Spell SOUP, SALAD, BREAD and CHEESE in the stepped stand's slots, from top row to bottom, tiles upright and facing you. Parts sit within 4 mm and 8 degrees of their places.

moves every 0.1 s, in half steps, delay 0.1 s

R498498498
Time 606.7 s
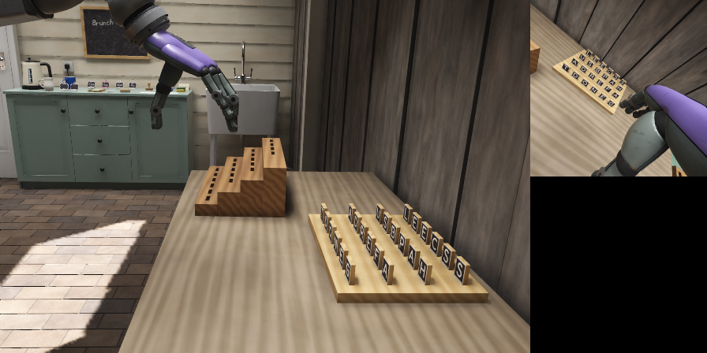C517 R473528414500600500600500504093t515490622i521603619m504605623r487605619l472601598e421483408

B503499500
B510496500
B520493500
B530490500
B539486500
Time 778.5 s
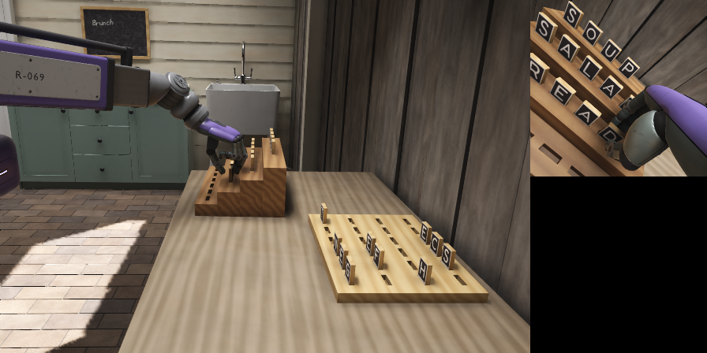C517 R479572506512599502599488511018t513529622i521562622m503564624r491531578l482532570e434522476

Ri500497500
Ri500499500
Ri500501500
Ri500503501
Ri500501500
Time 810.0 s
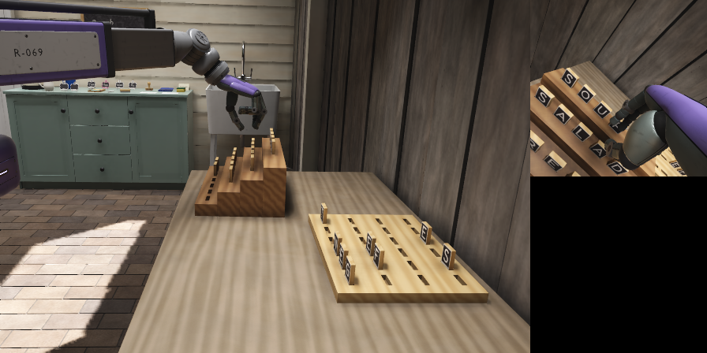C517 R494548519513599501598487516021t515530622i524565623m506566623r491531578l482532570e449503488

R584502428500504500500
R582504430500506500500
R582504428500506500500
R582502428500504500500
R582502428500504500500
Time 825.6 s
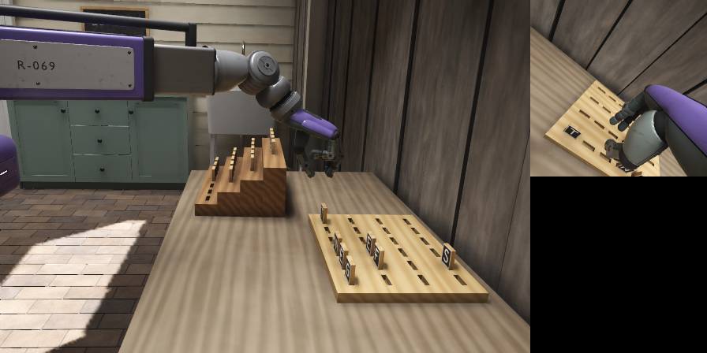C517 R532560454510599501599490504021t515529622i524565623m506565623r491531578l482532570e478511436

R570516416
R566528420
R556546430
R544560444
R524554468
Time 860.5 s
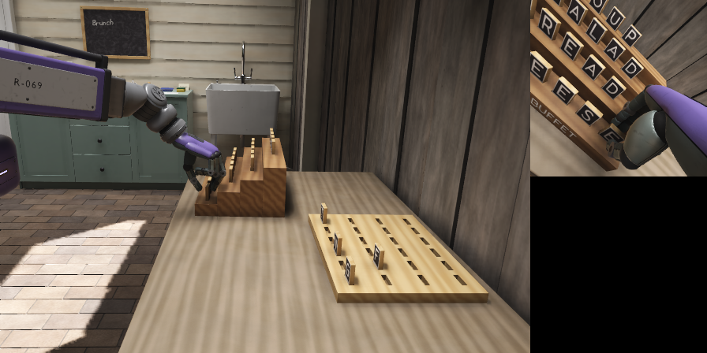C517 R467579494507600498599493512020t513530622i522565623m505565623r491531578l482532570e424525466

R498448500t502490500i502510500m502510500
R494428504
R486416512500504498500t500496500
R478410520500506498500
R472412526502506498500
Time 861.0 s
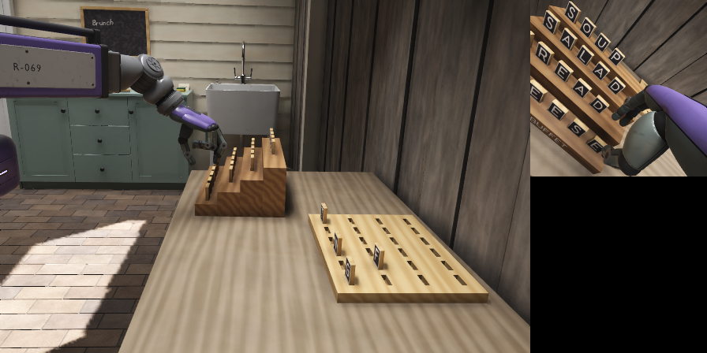C517 R464559497508600498599492510040t515520622i524575623m506575623r491531578l482532570e421510469

R470414528504508498500
R468414532504508498500
R466416534502508498500
R466424534502506498500
R468432530502504498500
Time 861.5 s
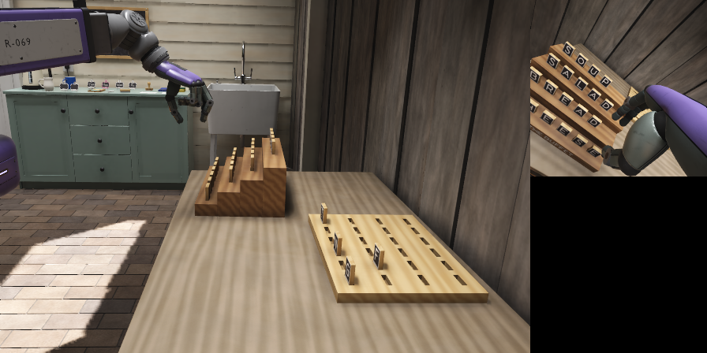C517 R455537506510599500599490503040t515520622i524575623m506575623r491531578l482532570e413493477

R476450522
R486468514500502500500
R494484506
hold
hold
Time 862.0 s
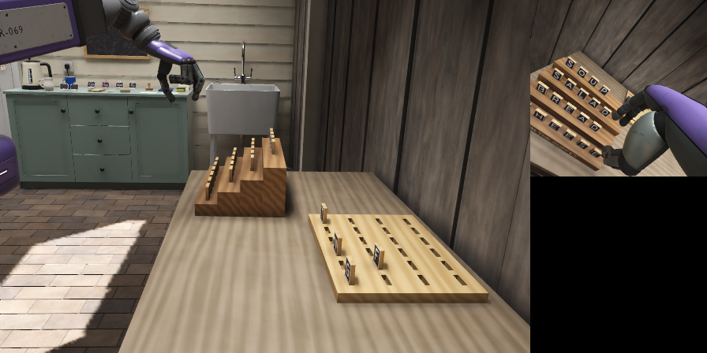C517 R452529509511599500599489502040t515520622i524575623m506575623r491531578l482532570e410487481

R500500498
hold
hold
hold
hold
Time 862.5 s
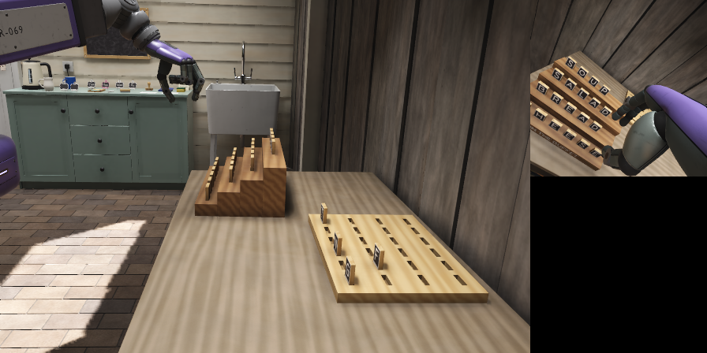C517 R452530509511599500599489502040t515520622i524575623m506575623r491531578l482532570e410487481

hold
hold
hold
hold
hold
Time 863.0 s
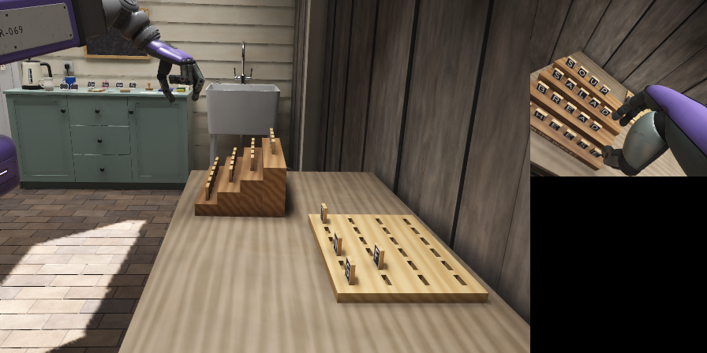C517 R452530509511599500599489502040t515520622i524575623m506575623r491531578l482532570e410487481

done
